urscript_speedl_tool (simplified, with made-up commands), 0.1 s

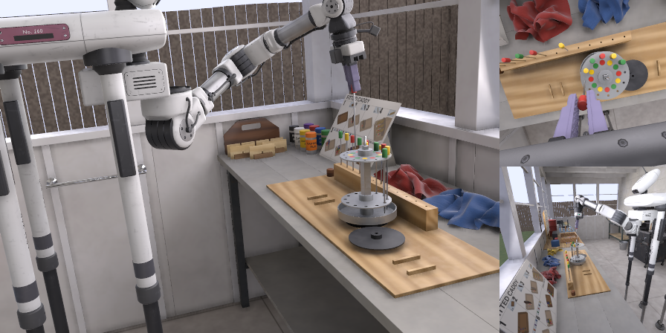R 279 150 1315, 18 98 5, 28 0 -96, 13. Base. Camera 1376, -2 26 97, 100 8 0

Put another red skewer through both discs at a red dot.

speedl(in_tool([-0.021, -0.003, 0.108, 0.00, 0.00, 0.00]), a=5)
rq_move(237)
set_base([0.000, 0.000, 0.00])
